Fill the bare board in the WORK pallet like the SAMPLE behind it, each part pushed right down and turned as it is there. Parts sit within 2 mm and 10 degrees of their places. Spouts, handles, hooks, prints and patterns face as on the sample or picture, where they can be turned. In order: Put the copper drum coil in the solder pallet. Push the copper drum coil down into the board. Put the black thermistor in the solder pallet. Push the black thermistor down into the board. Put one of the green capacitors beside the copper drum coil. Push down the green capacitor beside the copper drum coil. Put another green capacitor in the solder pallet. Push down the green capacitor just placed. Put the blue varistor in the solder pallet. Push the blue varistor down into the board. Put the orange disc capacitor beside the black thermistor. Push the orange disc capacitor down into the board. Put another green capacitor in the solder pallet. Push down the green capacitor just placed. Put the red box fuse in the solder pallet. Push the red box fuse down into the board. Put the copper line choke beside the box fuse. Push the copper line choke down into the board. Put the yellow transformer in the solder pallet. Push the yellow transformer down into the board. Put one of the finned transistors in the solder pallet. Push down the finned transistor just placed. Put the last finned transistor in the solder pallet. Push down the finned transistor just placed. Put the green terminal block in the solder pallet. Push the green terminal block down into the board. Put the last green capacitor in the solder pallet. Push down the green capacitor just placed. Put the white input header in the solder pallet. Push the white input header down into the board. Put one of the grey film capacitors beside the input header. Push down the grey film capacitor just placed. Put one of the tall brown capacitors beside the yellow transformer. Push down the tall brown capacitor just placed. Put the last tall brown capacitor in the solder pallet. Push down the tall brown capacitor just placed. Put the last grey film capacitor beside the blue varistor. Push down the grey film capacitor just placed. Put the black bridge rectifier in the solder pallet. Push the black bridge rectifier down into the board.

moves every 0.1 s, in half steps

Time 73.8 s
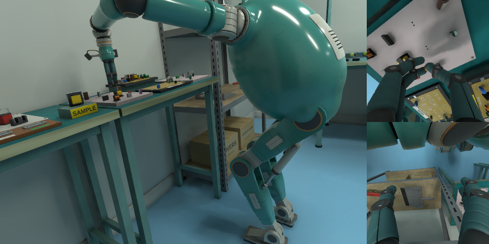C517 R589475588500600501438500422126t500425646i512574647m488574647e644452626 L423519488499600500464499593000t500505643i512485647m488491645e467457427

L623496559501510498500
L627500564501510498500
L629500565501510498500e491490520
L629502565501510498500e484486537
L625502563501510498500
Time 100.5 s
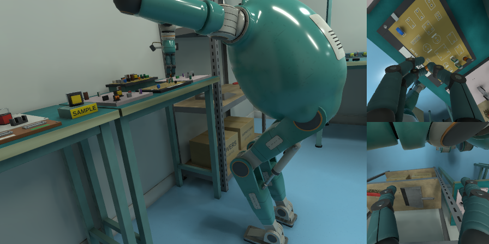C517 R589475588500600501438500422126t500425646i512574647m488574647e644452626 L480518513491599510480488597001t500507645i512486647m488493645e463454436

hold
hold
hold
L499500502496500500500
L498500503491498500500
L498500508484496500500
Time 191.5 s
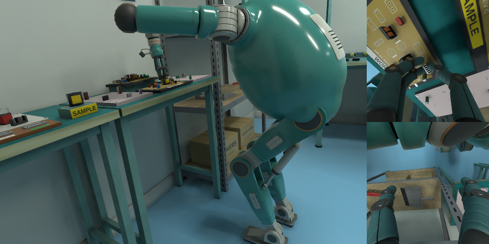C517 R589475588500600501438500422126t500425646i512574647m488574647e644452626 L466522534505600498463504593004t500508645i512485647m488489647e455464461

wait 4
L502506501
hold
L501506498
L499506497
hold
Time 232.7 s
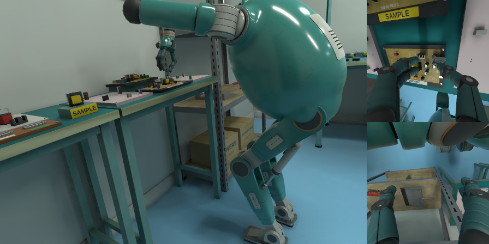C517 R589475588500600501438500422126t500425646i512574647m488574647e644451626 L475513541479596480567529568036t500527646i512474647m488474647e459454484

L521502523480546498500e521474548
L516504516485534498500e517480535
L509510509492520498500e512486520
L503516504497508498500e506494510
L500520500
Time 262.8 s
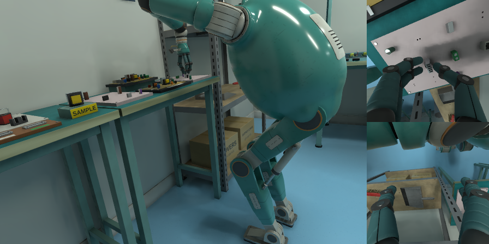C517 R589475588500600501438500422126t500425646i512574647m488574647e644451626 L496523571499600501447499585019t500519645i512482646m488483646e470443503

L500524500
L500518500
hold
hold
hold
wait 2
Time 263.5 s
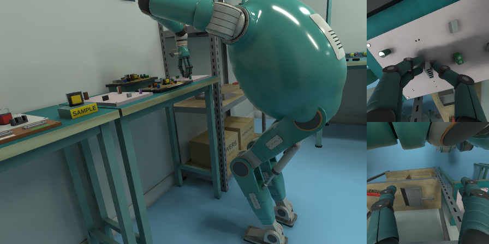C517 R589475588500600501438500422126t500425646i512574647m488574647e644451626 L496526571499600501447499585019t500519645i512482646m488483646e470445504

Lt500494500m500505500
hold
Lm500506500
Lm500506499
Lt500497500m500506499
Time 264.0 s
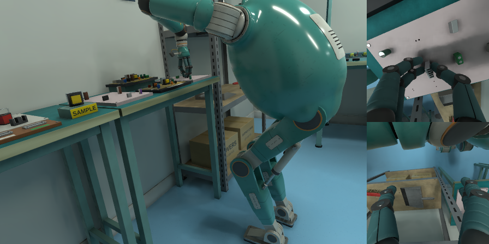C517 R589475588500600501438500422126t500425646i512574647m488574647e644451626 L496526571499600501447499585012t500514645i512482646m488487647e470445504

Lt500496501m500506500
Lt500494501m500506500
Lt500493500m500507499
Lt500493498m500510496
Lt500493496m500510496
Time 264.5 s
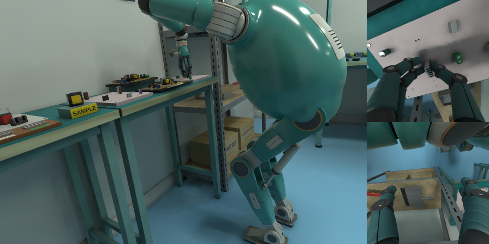C517 R589475588500600501438500422126t500425646i512574647m488574647e644451626 L496526571499600501447498585010t500512647i512482646m488488648e470445504

hold
hold
L500498500
L500494500
L500490500
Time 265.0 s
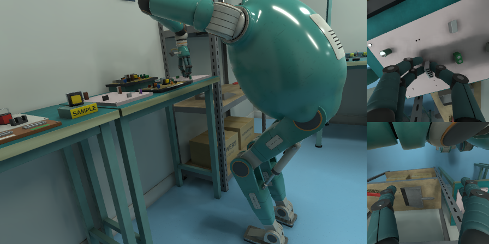C517 R589475588500600501438500422126t500425646i512574647m488574647e644452626 L496525571499600501447499585010t500512646i512482646m488488648e470445504

L500488500
L500490500
L500492500
hold
hold
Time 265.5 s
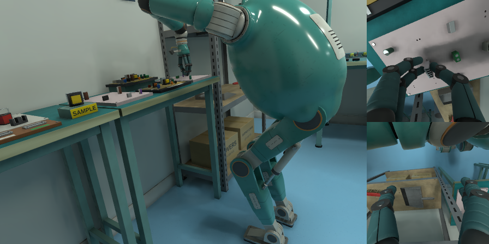C517 R589475588500600501438500422126t500425646i512574647m488574647e644451626 L496523571499600501447499585010t500512646i512482646m488488648e470444503

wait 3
L500490500
L496478495
L484464480
L466454458
L445450430499504497500e477476414
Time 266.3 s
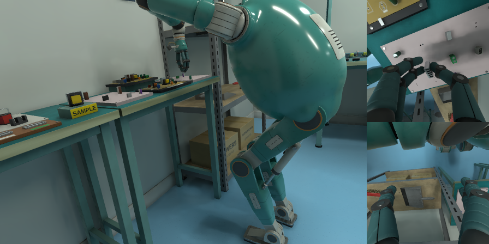C517 R589475588500600500438500422126t500425646i512574647m488574647e644452626 L492516566499600501447499585010t500512646i512482646m488488648e468440497

L426456406499506497500
L416470392498506499500
L414486388498504499500
L416506392497504498500e486518382
L421522399497506498500e494522396
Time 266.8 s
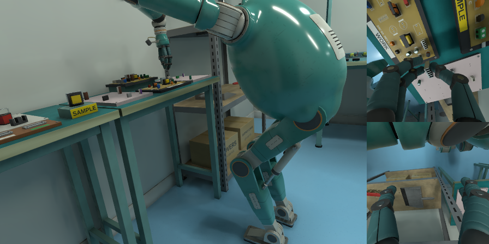C517 R589475588500600500438500422126t500425646i512574647m488574647e644452626 L471510539501600501451500587010t500512646i512482646m488488648e462441465

L437532419
L458538444498502499500
L476540473
L491538491
L500530500
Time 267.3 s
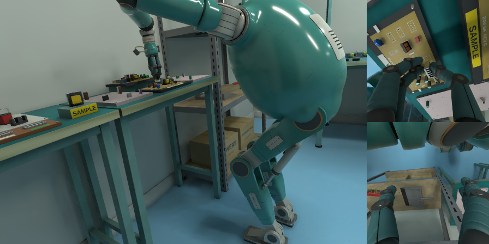C517 R589475588500600501438500422126t500425646i512574647m488574647e644452626 L461520525502600499453502588010t500512646i512482646m488488648e461447452

L502520501
L500510500
hold
hold
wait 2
L500502500501500503500
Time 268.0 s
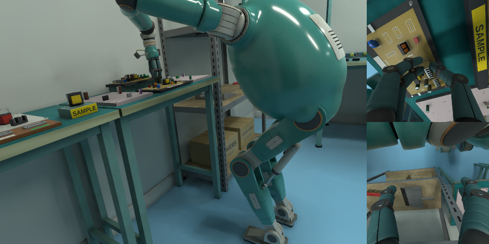C517 R589475588500600501438500422126t500425646i512574647m488574647e644452626 L461523525502600499453502588010t500512646i512482646m488488648e460448453

L500506500503502504500
L500506500
hold
hold
hold
L500500500499498497500
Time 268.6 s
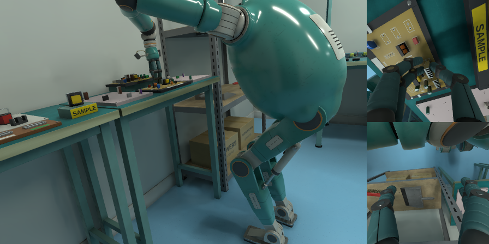C517 R589475588500600501438500422126t500425646i512574647m488574647e644452626 L461524525501600500453500589010t500512646i512482646m488488648e460448452

L500500500500498496500
hold
hold
hold
L499504502
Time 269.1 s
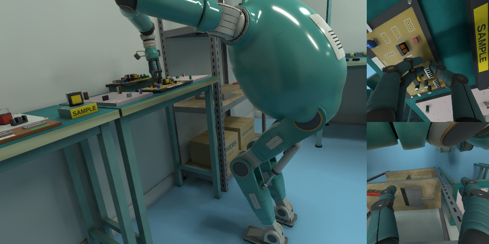C517 R589475588500600501438500422126t500425646i512574647m488574647e644452626 L461524525503600500453501588010t500512646i512482646m488488648e460448452

L499506502
L500508500
L500508500
hold
L500506500498500499500
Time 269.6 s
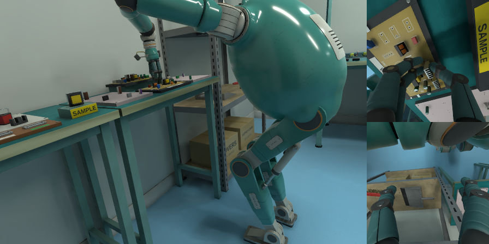C517 R589475588500600501438500422126t500425646i512574647m488574647e644452626 L461525526502600500453501588009t500512646i512482646m488488648e460449453

Lt500502500
hold
Lt500502499
Lt500499498
Lt500494498
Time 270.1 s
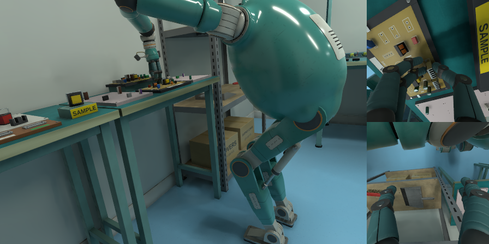C517 R589475588500600501438500422126t500425646i512574647m488574647e644452626 L461525525503600500453501588013t500517646i512482646m488492646e460449453

Lt500490497
hold
L500500500
L501496498499500502500t500496500
L502494501492500507500t500495500
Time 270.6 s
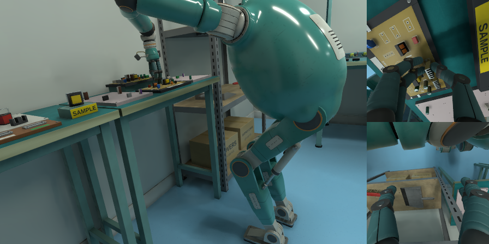C517 R589475588500600501438500422126t500425646i512574647m488574647e644452626 L461525525502600499453502588011t500514646i512482646m488490647e460449453

L501494503489500508500t500494500
L498496499505500496500t500491499
L495498493522500485500t500490497e508506449
L497498494514500492500t500489495e505502471
L502494501495500504500
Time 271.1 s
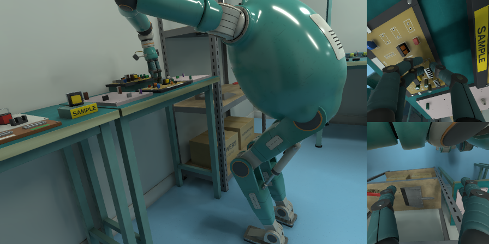C517 R589475587500600501438500422126t500425646i512574647m488574647e644452626 L460524525505600503453499588009t500511646i512482646m488487648e461449450

L503496506490500506500
hold
hold
hold
hold
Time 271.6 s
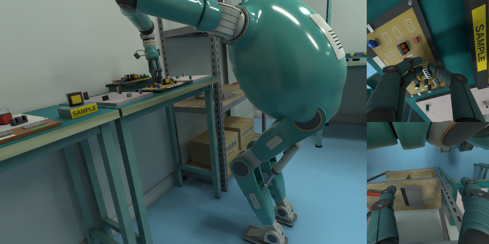C517 R589475588500600501438500422126t500425646i512574647m488574647e644452626 L461523525503600500453501588009t500510646i512482646m488486648e460448453

hold
L497502501497502496500
L496504500494504494500
L497504501496502495500
L499502502
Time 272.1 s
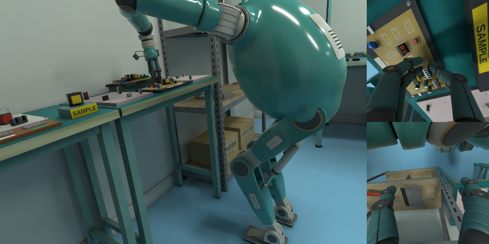C517 R589475588500600501438500422126t500425646i512574647m488574647e644452626 L460524525506600497454505589009t500510646i512482646m488486648e460448454

hold
hold
hold
L498500499
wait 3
L500502500
L500506500
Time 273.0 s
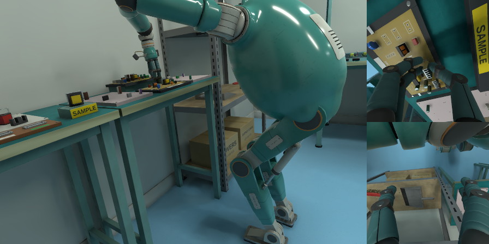C517 R589475588500600501438500422126t500425646i512574647m488574647e644451626 L460524525506600497454505589009t500510646i512482646m488486648e460448454

L500508500
L500508500
hold
hold
hold
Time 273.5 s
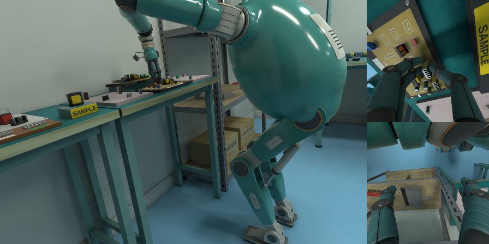C517 R589475588500600501438500422126t500425646i512574647m488574647e644451626 L460525525506600498454505589008t500510645i512482646m488486648e460449454

hold
hold
Lt500507500m500497500
Lt500505498m500496500
Lt500505498m500495500
Lt500504499
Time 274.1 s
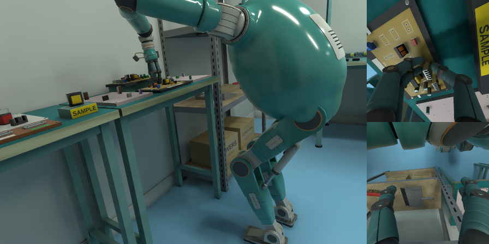C517 R589475588500600501438500422126t500425646i512574647m488574647e644452626 L460525525506600497454505589015t500514644i512482646m488483648e460449454

Lt500502501m500499499
Lt500500502m500501499
Lm500501499
hold
Lm500500499
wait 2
L500490500
L500480500500502500500
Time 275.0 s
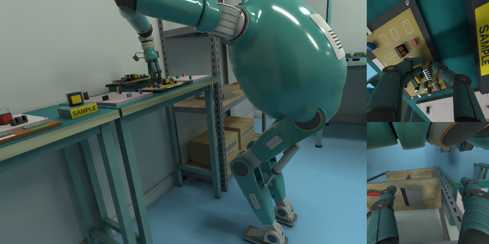C517 R589475588500600501438500422126t500425646i512574647m488574647e644452626 L460525525506600497454505589016t500516645i512482646m488482647e460449454

L504468497502506501500
L507460495501512503500
L513464489503524506500
L515476485507532508500
L514494487506528506500
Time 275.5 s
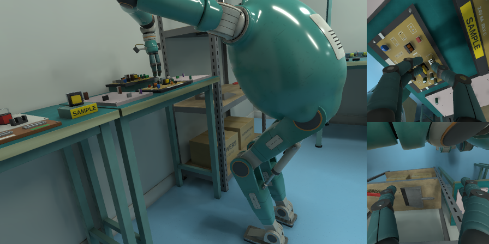C517 R589475588500600501438500422126t500425646i512574647m488574647e644452626 L462516523501600500469501595016t500516645i512482646m488482647e461446450

L509508491503518504500
L505512496
L501512498500502500500
L500512500
L499512502e501496503
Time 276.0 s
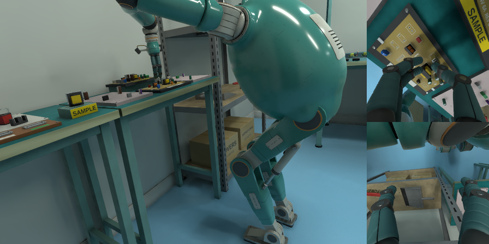C517 R589475588500600501438500422126t500425646i512574647m488574647e644452626 L463518522500600501477499597016t500515645i512482646m488482647e461447448

L499514502
L499516502t500503501
L497520501t500505503
L497518501t500507504
Lt500508504
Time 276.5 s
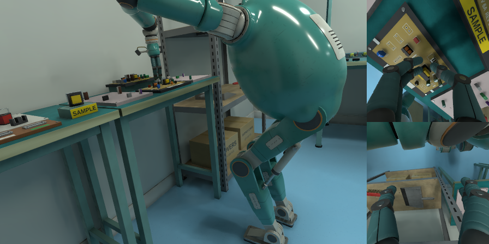C517 R589475588500600501438500422126t500425646i512574647m488574647e644452626 L463520523499600502477498597013t500513644i512482646m488482647e461447449

hold
hold
L500500500t500505500i500502500m500502500
L502490505t500506501
L507482524498496499500
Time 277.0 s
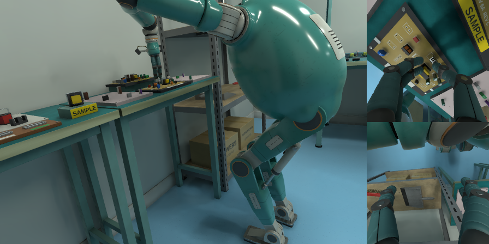C517 R589475588500600501438500422126t500425646i512574647m488574647e644452626 L463518524500600501477499597017t500518646i512484646m488484647e461447449

L515478547500494500500t500500499
L527486579500488500500t500499500
L537494606500484500500e498482611
L541500619500484500500t500499500e507484627
L543500625500482500500e516490628
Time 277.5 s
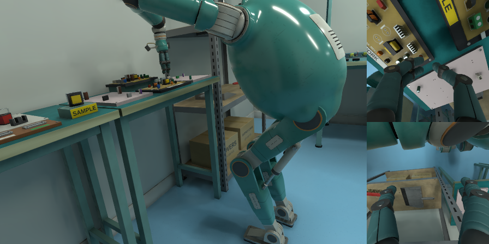C517 R589475588500600501438500422126t500425646i512574647m488574647e644451626 L471516546500600501467499594016t500517646i512484646m488484647e461443473

L544502623500482500500e524500626
L544502623502482501500e533504621
L538510608502484501500
L532518591502488501500
L521524562503492499500
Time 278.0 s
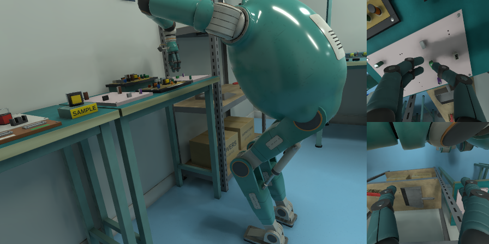C517 R589475588500600501438500422126t500425646i512574647m488574647e644451626 L482519578499600500452499588016t500517645i512484646m488484647e470445504

L510526531
L503522511502498501500
L501516503
L500508500500500500500
hold
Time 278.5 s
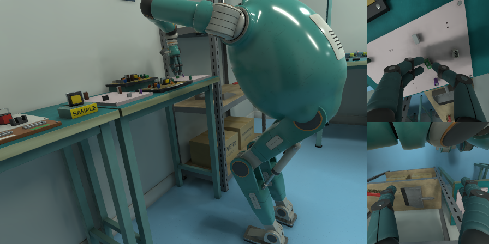C517 R589475588500600501438500422126t500425646i512574647m488574647e644452626 L483523581499600501451499587016t500517645i512484646m488484647e471448508

hold
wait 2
L498506499500498500500
L498512499500496500500
L498516499
L500518500500498500500
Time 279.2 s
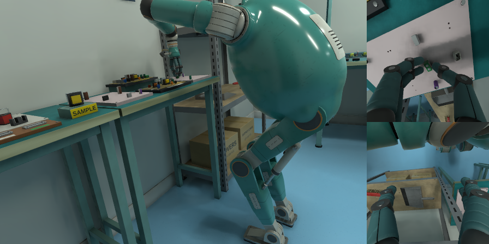C517 R589475588500600501438500422126t500425646i512574647m488574647e644452626 L483525581499600501449499586016t500517645i512484646m488484647e471449508

L500516500
L500510500
L500504500
hold
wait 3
Lt500494500m500507499
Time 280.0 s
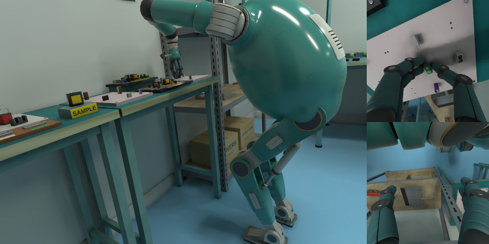C517 R589475588500600501438500422126t500425646i512574647m488574647e644452626 L483527580499600501449499586015t500517645i512484646m488484647e470450509

hold
Lm500507498
Lt500497500m500508498
Lt500496500m500508498
Lt500495499
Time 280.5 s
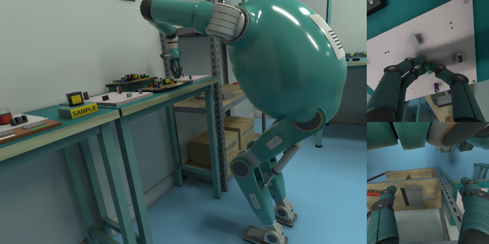C517 R589475588500600501438500422126t500425646i512574647m488574647e644452626 L483527580499600501449499586008t500512646i512484646m488491646e470450509

Lt500493499
Lt500492497
hold
Lt500493495
hold
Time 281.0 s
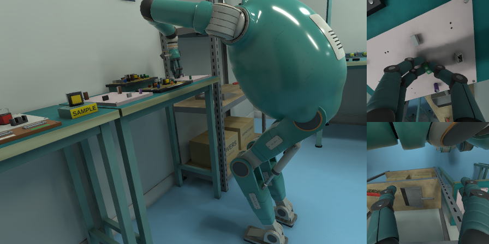C517 R589475588500600501438500422126t500425646i512574647m488574647e644452626 L483527580499600501449499586006t500510645i512484646m488489647e470450509

hold
L500494500
L500484500
L499476497500506500500
L500476491500516500500
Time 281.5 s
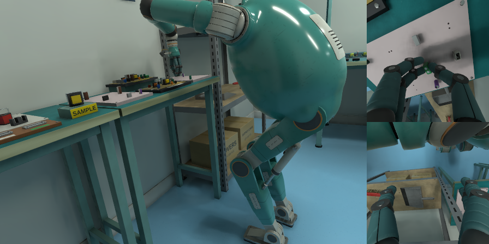C517 R589475588500600501438500422126t500425646i512574647m488574647e644452626 L483524580499600501452499588006t500510644i512484646m488489647e470449508

L503484479500540500500
L503490465500564500500e485492469
L506496453499584502500e482494462
L507498447499594502500e479498456
L509502443499600502500
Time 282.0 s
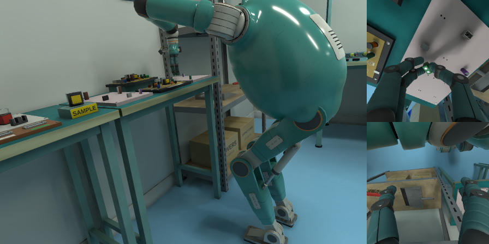C517 R589475588500600501438500422126t500425646i512574647m488574647e644452626 L484522569499600501520499598006t500510644i512484646m488489647e466448499

L508500445500602500500
L506500444498602499500
L506500444497600501500e483502452
L508500445499602502500
L508500445499602502500
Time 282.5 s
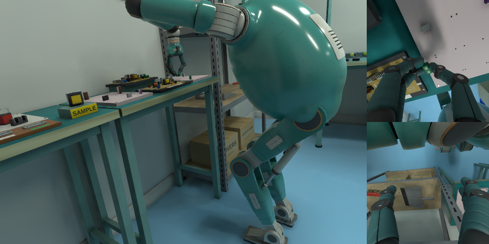C517 R589475588500600500438500422126t500425646i512574647m488574647e644452626 L486522555499600501587501550006t500510644i512484646m488489647e461449486

L507502442497602501500
L508500445497600501500e490506453
L508500445498602499500e494500453
L508500445498602499500
L507500442497602501500
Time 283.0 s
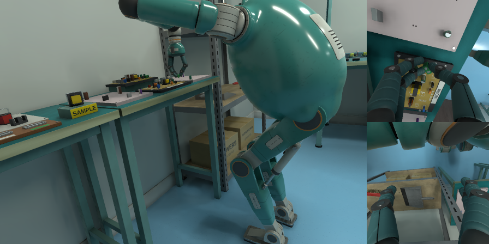C517 R589475588500600501438500422126t500425646i512574647m488574647e644452626 L489522538499600501587501450006t500510644i512484646m488489647e458451472

L507500447497598501500
L507502451497592501500e498506455
L506502460498576499500e501500462
L504504472498550499500
L502506485500526500500
